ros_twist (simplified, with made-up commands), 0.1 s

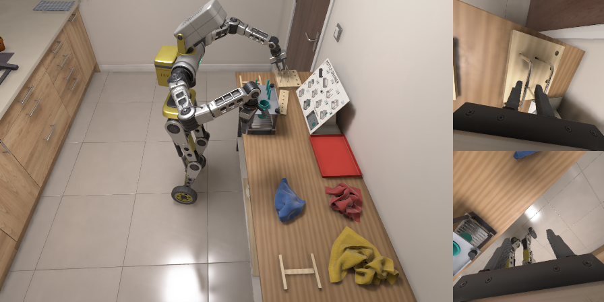R 420 -370 283, 0 0 -100, -32 -95 0, 72. L 588 429 110, 41 9 -91, 89 20 42, 26. Base. Camera 443 -1363 1238, -8 65 -76, 99 15 3

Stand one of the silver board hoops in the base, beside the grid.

right_twist: {linear: {x: 0.000, y: 0.000, z: 0.000}, angular: {x: 0.00, y: 0.00, z: 0.00}}
right_gripper: {position: 0.072}
left_twist: {linear: {x: 0.000, y: 0.000, z: 0.000}, angular: {x: 0.00, y: 0.00, z: 0.00}}
left_gripper: {position: 0.000}
cmd_vel: {linear: {x: 0.000, y: 0.000}, angular: {z: 0.00}}
